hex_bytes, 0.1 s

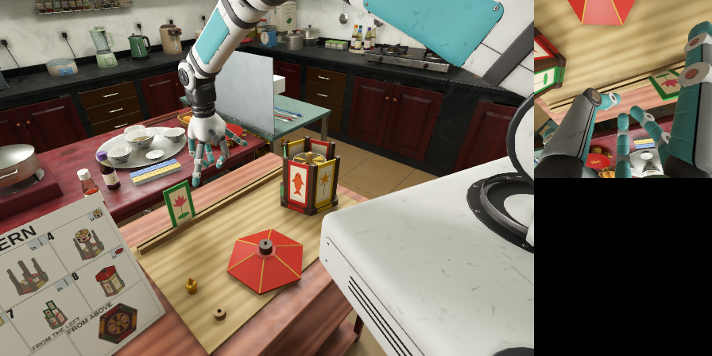R -170 429 722, 1 100 3, -86 -1 50, 23, tips 0 -19 146, 112 -37 130, 12 16 147, -11 16 147, -111 -36 131. Base. Camera 642, -2 56 83, 100 3 0

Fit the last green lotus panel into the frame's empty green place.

9288AE80E81E8088E7DAE800800800800800800800800800800800800800800800800800800
